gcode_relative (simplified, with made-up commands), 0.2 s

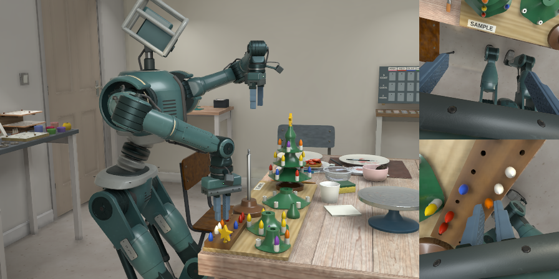R 379 -272 63, 0 0 -100, -70 -71 0, 16. L 369 219 345, 0 -1 -100, 1 -100 1, 110. Base. Camera 787 -1558 535, -32 93 -18, 95 32 -2

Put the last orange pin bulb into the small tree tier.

T1 G91 G1 X0.0 Y-0.1 Z-11.7
